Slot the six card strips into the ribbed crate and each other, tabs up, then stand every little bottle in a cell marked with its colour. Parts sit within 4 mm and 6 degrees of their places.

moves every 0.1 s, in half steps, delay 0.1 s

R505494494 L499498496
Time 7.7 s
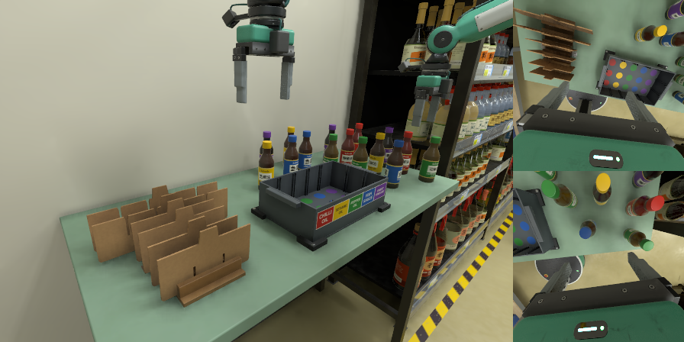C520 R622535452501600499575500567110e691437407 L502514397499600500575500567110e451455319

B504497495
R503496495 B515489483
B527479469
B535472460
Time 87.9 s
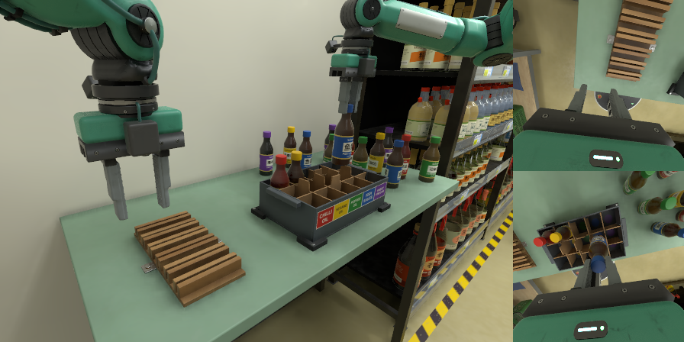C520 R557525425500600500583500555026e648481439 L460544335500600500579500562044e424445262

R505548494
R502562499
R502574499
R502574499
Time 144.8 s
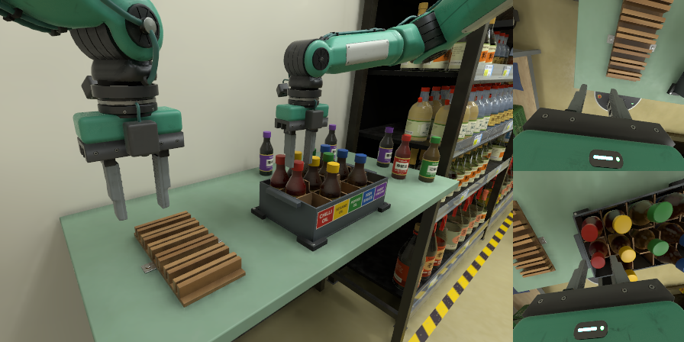C520 R524548399500600500583500556044e606479441 L460544335500600500579500562044e425445262

R495474552e508474514
R492516576e511486509
R491526595e512490507
R487512602e509486508
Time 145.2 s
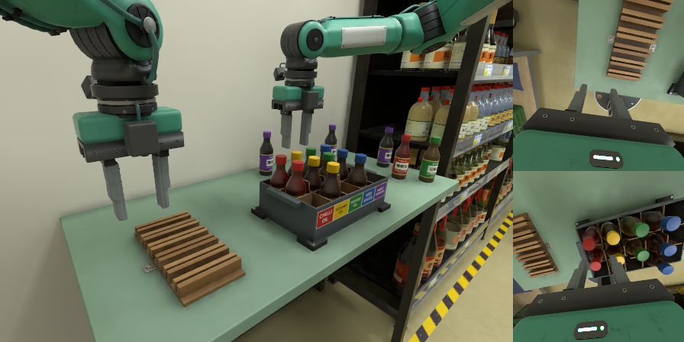C520 R522542409500600500583500556044e608474444 L460544335500600500579500562044e424445262

R486500605e505482509
R488500604e500484506
R488500604e495484506
R488500604
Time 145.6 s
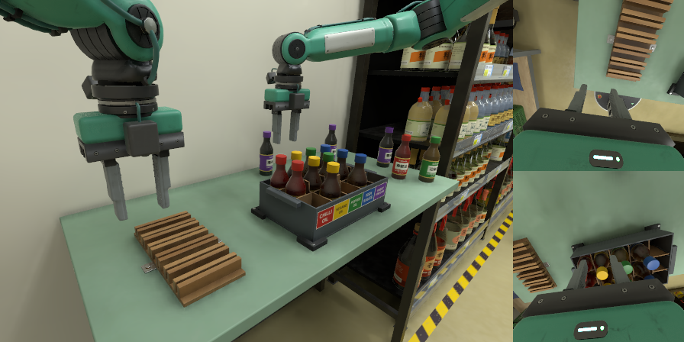C520 R519544431500600499583500556044e609471446 L460544335500600500579500562044e425445262

R488500604
R488500604
R488500604
R488500604
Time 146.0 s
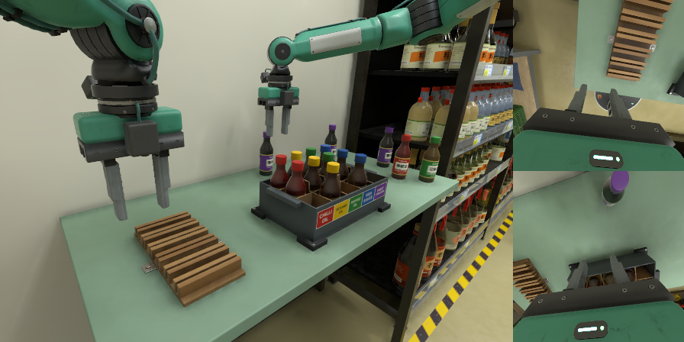C520 R516545453500600499583500556044e606468446 L460544335500600500579500562044e425445262

R486500605e452488492
R487500600e442488488
R491502586e441492484
R493504565
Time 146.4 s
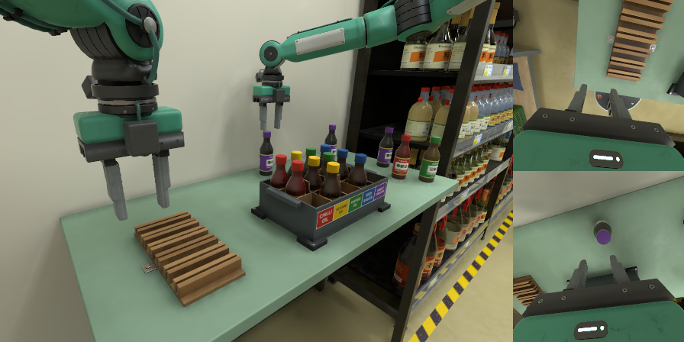C520 R512545474500600499583500556044e597466445 L460544335500600500579500562044e425445262

R496500537
hold
hold
hold
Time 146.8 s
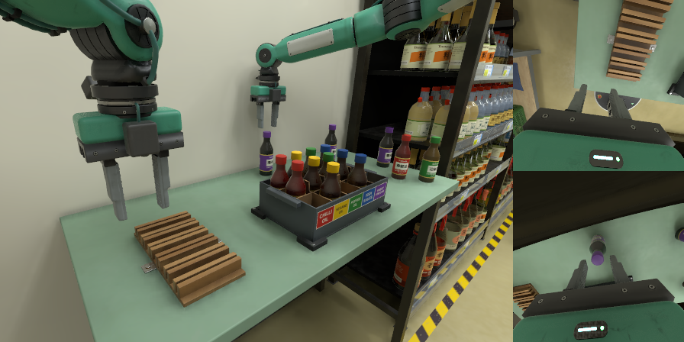C520 R511546484500600499583500556044e591466442 L460544335500600500579500562044e425445262

hold
hold
R501500498
R499500498
hold
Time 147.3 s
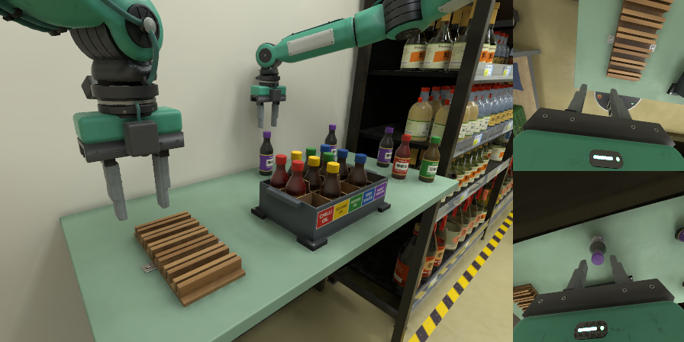C520 R511546483500600500583500556044e591466442 L460544335500600500579500562044e425445262

hold
hold
R506518494
R508538491
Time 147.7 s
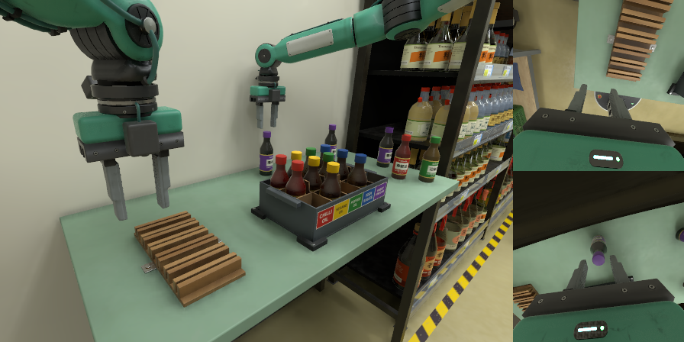C520 R510546483500600500583500556044e590466442 L460544335500600500579500562044e425445262

R506542492
R503530497
R504516499
hold
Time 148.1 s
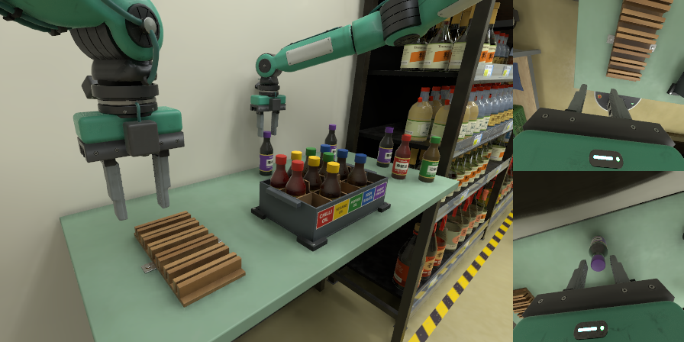C520 R511554482500600500583500556044e589470440 L460544335500600500579500562044e425445262

hold
R503498497500500500473
hold
hold
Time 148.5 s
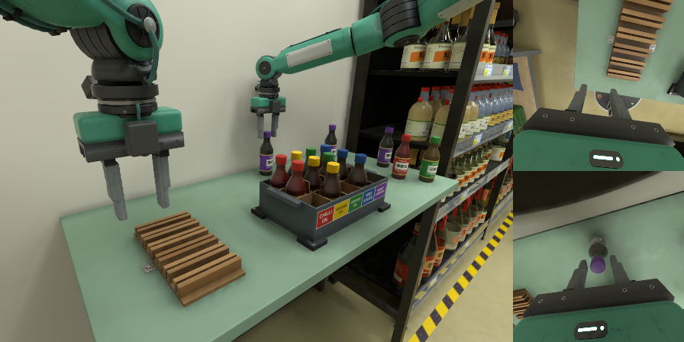C520 R511555482500600500583500556043e589470440 L460544335500600500579500562044e425445262

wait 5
R504498499
hold
hold
R516474491
R529450479
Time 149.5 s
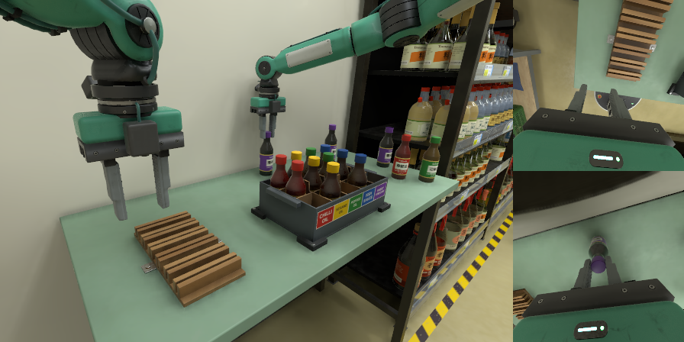C520 R511555482500600500583500556026e589470440 L460544335500600500579500562044e425445262

R550428464e586468541
R565422451e600464539
R573420444e602466532
R574422442e595468523
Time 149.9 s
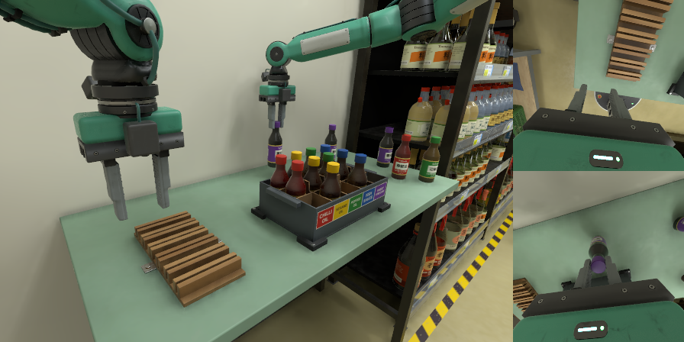C520 R519543476500600500583500556026e606465447 L460544335500600500579500562044e425445262

R572424442e589468517
R572426442e585466512
R576432439
R581442438
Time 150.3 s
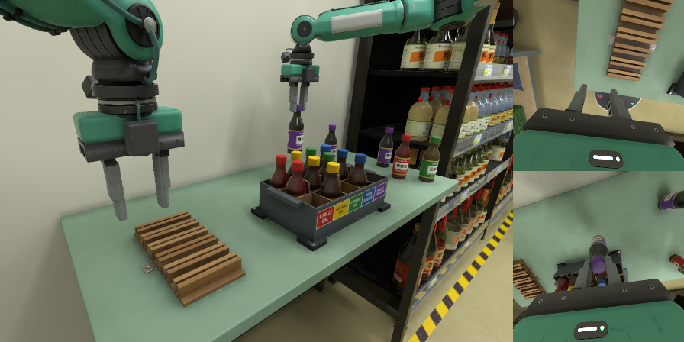C520 R534528464500600500583500556026e625458451 L460544335500600500579500562044e425445262

R586466432500500500500
R588488432
R579508436
R561512452
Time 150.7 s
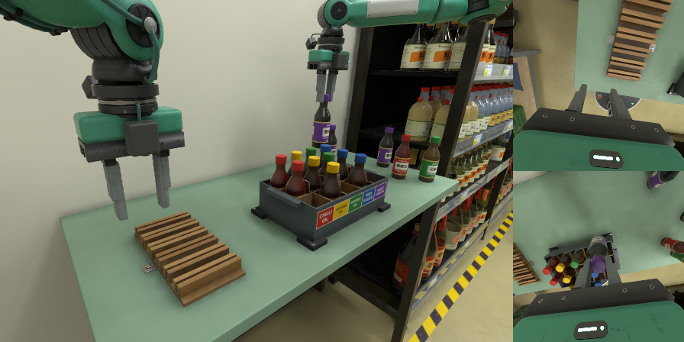C520 R551521451500600500583500556026e644455450 L460544335500600500579500562044e425445262

R535508471
hold
hold
hold
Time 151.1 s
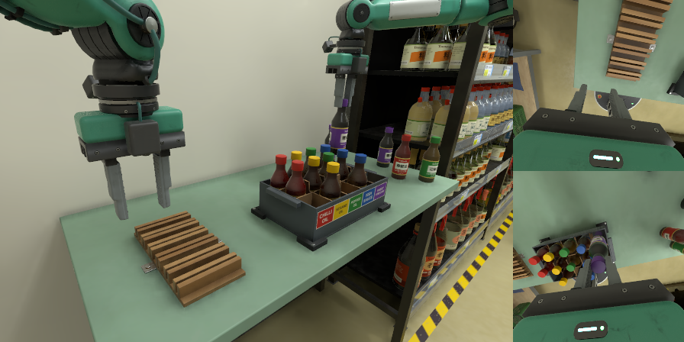C520 R559523444500600500583500556026e651456448 L460544335500600500579500562044e425445262

hold
hold
R503508497e496498501
R503524495
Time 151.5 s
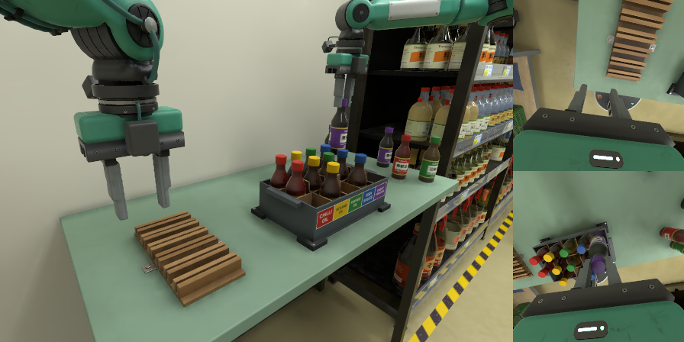C520 R559524445500600500583500556026e651456448 L460544335500600500579500562044e425445262

R503548495
R503566497
R502576499
R501578498
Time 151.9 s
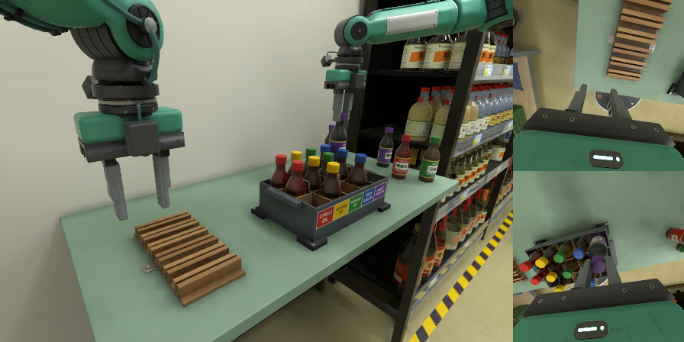C520 R559535444500600500583500556026e650460448 L460544335500600500579500562044e425445262

R503578497e484530494
R504574499
R502552499
R499528498500500500518
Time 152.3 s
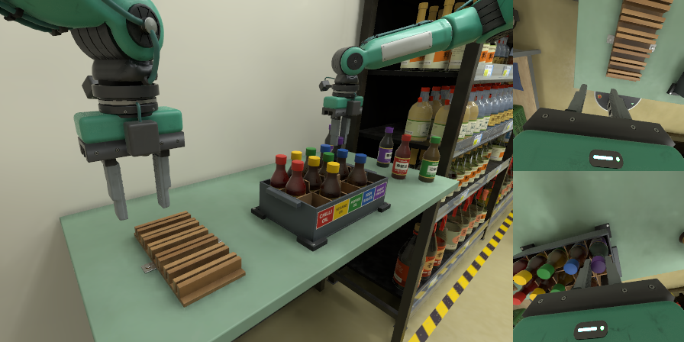C520 R560551444500600500583500556026e648466446 L460544335500600500579500562044e425445262

R501508498
hold
hold
hold
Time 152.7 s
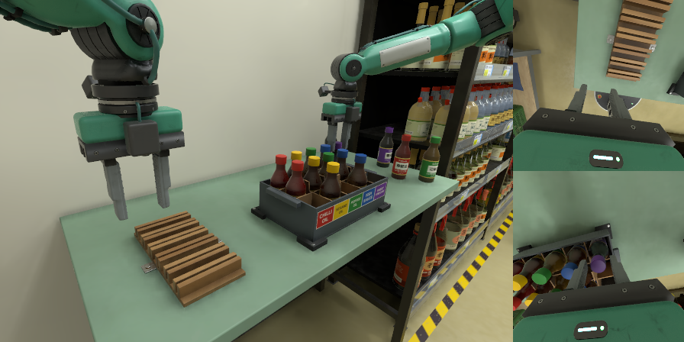C520 R559554444500600500583500556044e647468446 L460544335500600500579500562044e425445262

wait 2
R502472499
R502444501
R505424515
R510430533
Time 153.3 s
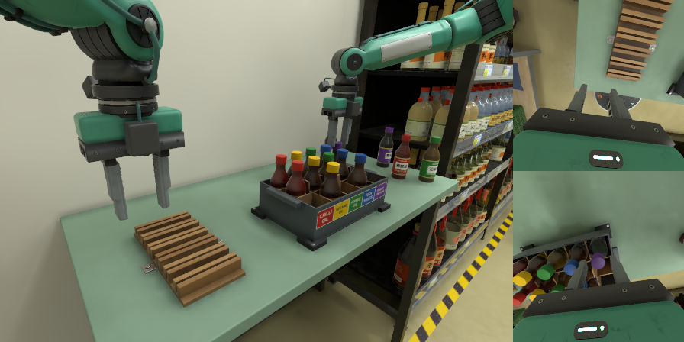C520 R559548444500600500583500556044e648466446 L460544335500600500579500562044e425445262

R516472558
R520518580e502494501
R524530593e499494502
R526516601
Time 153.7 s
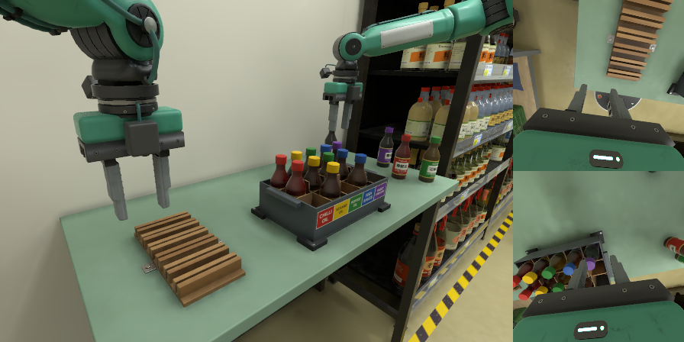C520 R562542455500600500583500556044e651462447 L460544335500600500579500562044e424445262

R527504603
R527500603
R527498603
R525500603
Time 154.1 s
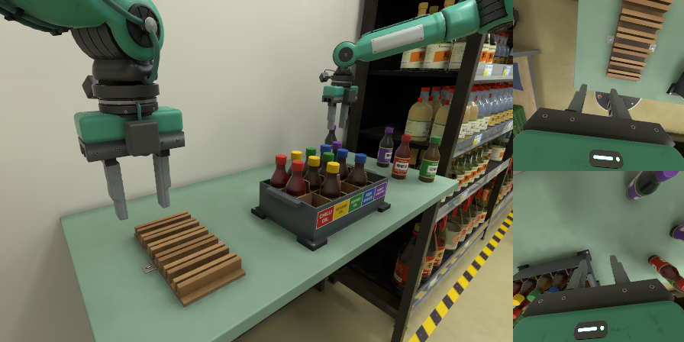C520 R567545477500600499583500556044e650461447 L460544335500600500579500562044e425445262

R525500603
R525500603
R524500601
R526500599e442500509
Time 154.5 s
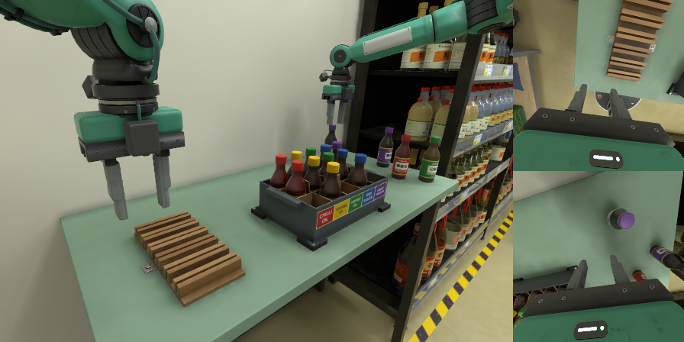C520 R572545499500600499583500556044e644461449 L460544335500600500579500562044e425445262

R524504585
R518504566
R509502535
R503498511
